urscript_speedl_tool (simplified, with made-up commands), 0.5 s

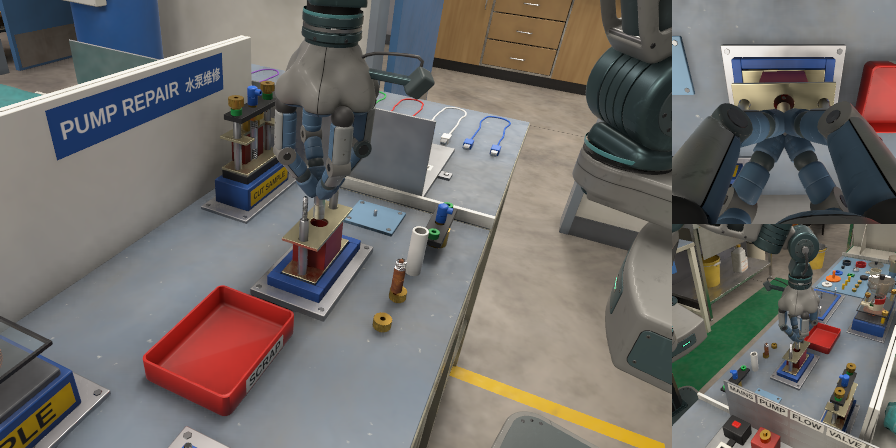R 4 274 523, 0 100 0, -94 0 -35, 0, tips 0 -8 158, 9 0 158, 0 10 158, -10 0 157. Camera 408, 4 54 84, 100 -7 0

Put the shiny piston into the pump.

speedl(in_tool([0.000, -0.001, 0.062, -0.01, 0.01, 0.00]), a=5)
rq_move(255)
set_thumb([0.000, 0.000, 0.000])
set_index([0.000, 0.000, 0.000])
set_middle([0.000, 0.000, 0.000])
set_ring([0.000, 0.000, 0.000])
